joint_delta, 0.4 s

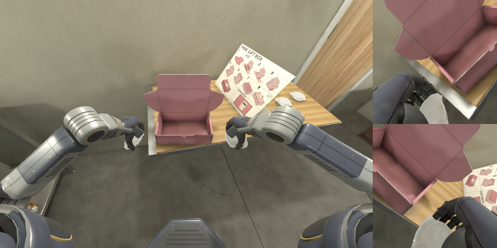R joints 65 73 -82 126 53 -80 46, 430 -184 916, 0 0 -100, 98 19 0, 69, tips 15 5 124, 21 89 126, 4 89 125, -13 86 121, -27 86 109. L joints 64 62 -76 126 49 -88 39, 427 195 914, 0 0 -100, -99 17 0, 70, tips 15 -4 124, 21 -88 125, 4 -90 125, -13 -86 122, -27 -85 109. Torso joints 507. Base. Head 0 49. Camera 110 3 1366, 66 0 -75, 0 -100 0

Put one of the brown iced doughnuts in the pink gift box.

R500500500500500500500497t500502500i500499500m500500500r500499500 L499500500500500499501497t499497500i500500500m500500500r500502500l500499500 B499508499
